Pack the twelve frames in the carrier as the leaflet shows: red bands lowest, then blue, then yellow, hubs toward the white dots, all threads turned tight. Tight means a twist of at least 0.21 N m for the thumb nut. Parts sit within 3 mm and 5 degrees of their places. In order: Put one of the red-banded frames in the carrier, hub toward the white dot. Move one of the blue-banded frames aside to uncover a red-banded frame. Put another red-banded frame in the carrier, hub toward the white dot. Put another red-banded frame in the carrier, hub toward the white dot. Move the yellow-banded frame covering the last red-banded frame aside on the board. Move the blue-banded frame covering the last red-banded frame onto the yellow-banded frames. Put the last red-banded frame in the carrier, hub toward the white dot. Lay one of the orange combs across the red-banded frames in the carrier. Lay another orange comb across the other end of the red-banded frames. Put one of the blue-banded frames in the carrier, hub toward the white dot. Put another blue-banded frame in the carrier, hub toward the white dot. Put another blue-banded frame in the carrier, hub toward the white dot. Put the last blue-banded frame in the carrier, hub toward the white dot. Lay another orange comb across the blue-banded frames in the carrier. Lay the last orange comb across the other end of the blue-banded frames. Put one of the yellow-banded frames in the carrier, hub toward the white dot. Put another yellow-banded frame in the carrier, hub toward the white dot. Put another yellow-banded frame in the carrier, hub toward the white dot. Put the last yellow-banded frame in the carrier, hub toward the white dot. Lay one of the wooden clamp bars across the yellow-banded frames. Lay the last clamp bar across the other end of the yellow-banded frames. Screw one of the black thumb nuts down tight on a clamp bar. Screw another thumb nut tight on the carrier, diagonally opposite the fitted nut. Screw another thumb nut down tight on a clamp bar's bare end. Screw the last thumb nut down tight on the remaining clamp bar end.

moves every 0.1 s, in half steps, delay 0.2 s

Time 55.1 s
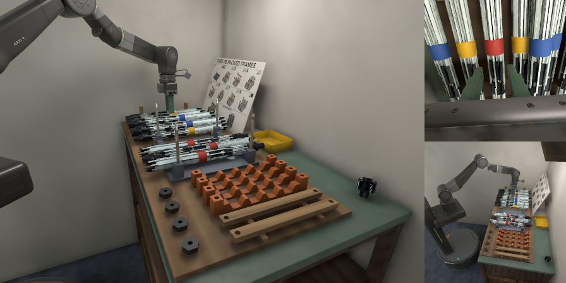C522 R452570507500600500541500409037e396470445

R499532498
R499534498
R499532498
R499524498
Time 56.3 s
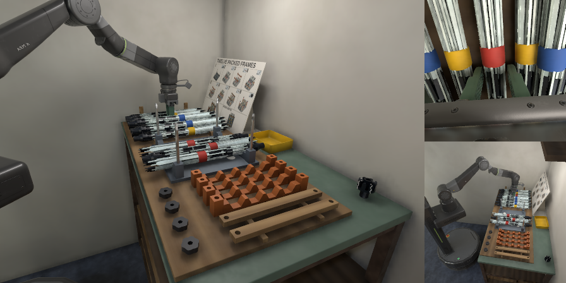C522 R452580506500600500541500409031e398475447

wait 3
R498482499
R498460499
R499430498
R502404491
R511388470
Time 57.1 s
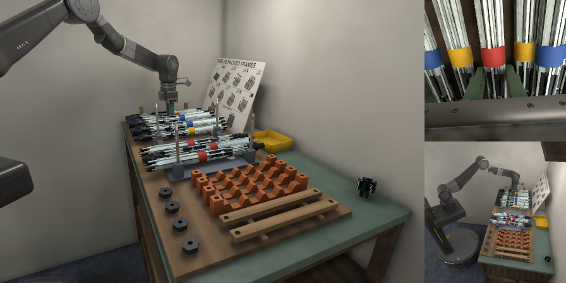C522 R452575506500600500541500409031e397471445

R521386447
R536392418
R545404397
R550432383
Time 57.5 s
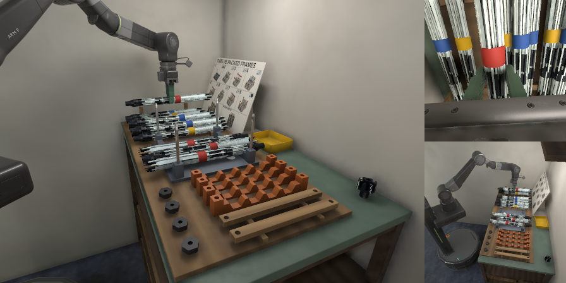C522 R456551498500600501541500409031e396456434

R552462381
R553484379
R553494379
R553498379
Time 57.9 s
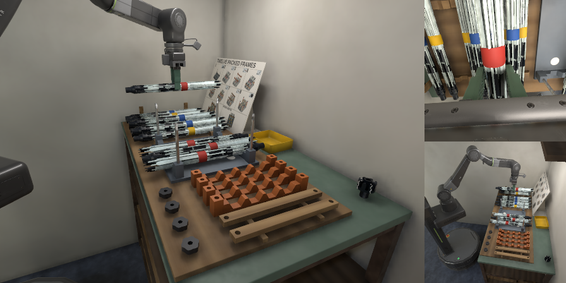C522 R467539473500600501541501409031e400445419

R550498383
R542498398
R533502419
R520518451
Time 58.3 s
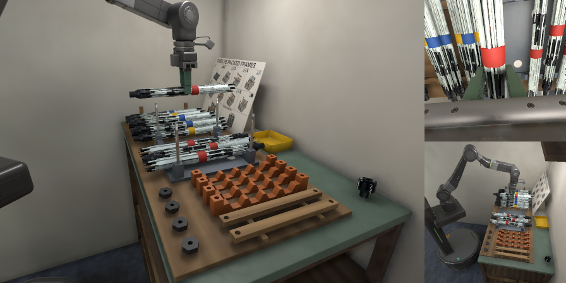C522 R479539447500600500541501409031e405441407

R508540475
R502570491
R499592496
R498600499
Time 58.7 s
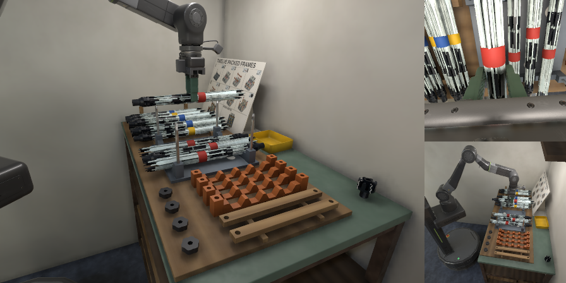C522 R483546438500600500541500409031e409444406

R498592499
R496568499
R496540499
R498514499
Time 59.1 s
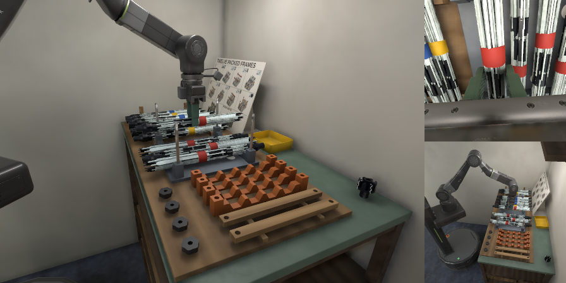C522 R483567438499600500541500409031e416452411

hold
R498498501
R498498501
hold
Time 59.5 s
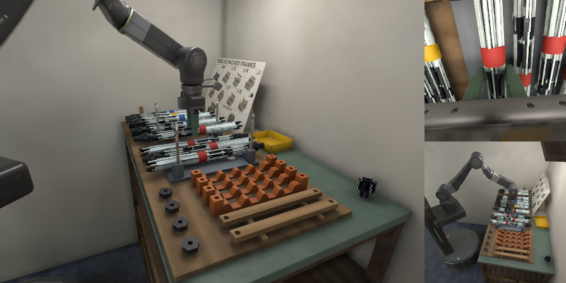C522 R483570438500600500541500409031e416453411

hold
R498508499
R498518499
R498526499
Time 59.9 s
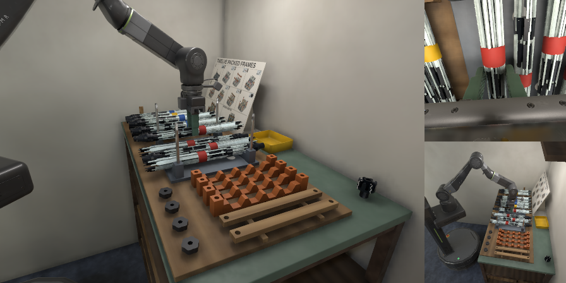C522 R483571438500600500541500409031e417454411

R498526499
R498518499
R498508499
hold
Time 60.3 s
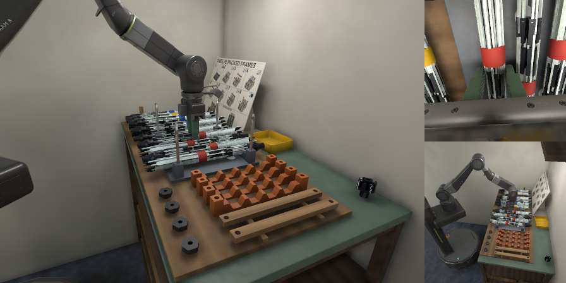C522 R483577438500600500541500409031e419456413

hold
hold
R498498501500500500510
R498498501500500500506
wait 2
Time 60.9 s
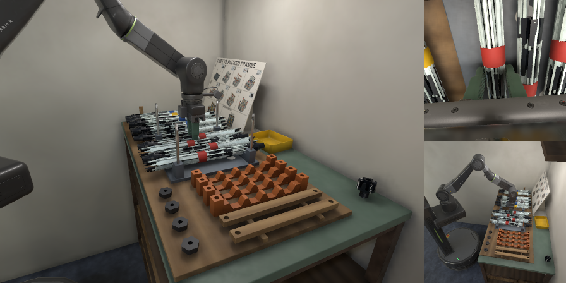C522 R483578438500600500541500409031e419457413

hold
hold
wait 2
R498482499
R498464499
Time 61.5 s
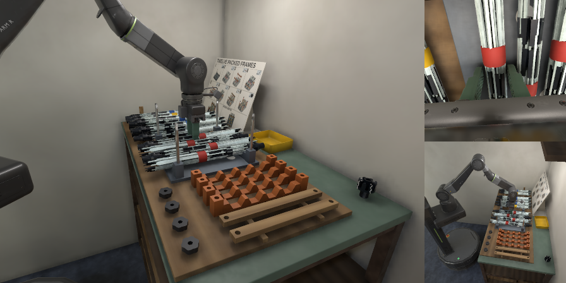C522 R483577438500600500541500409037e419457413

R498450499
R499450496500500500489
R504466484
R512486468
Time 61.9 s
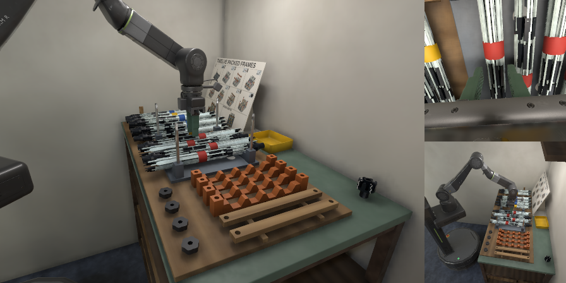C522 R483568438500600500541500409037e416452411

R524496440
R533498415
R542498394
R548498382
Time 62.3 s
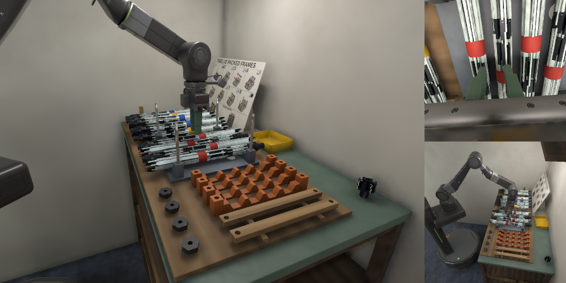C522 R489567426500600500541500409026e419451404

R549498378
R548498382
R543502396499500498500
R535510412
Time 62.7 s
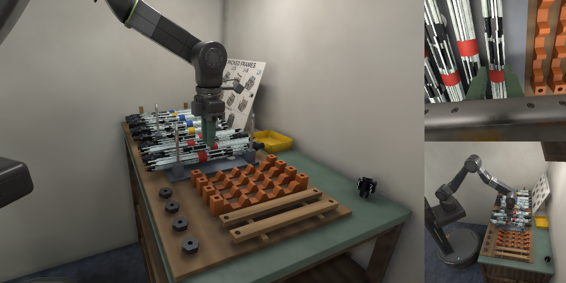C522 R499567400499600500541501409026e426452391

R522520441
R510528466
R503526487
R501516498
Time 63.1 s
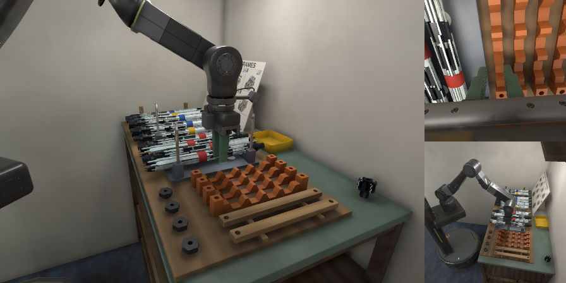C522 R505571386500600500541500409026e431456384

hold
hold
hold
R498508499
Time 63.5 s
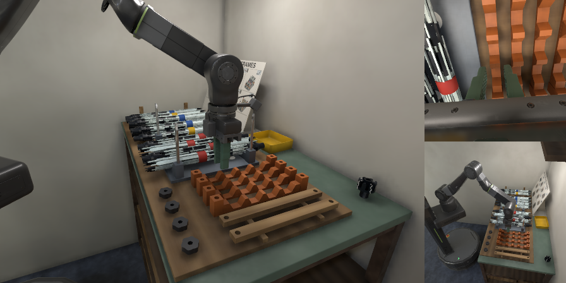C522 R505574386500600500541500409026e432457384

R498520501
R498530501
R498532501
R498530499
R498524499
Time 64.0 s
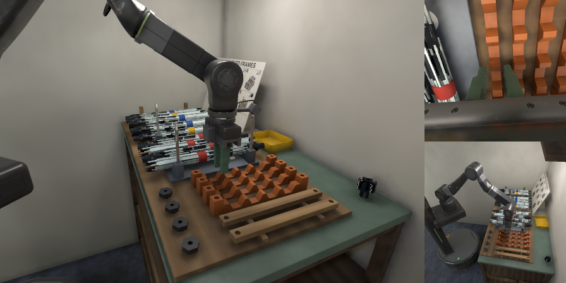C522 R505579386500600500541500409026e434461385

R498512499
R498504501
hold
R498500499
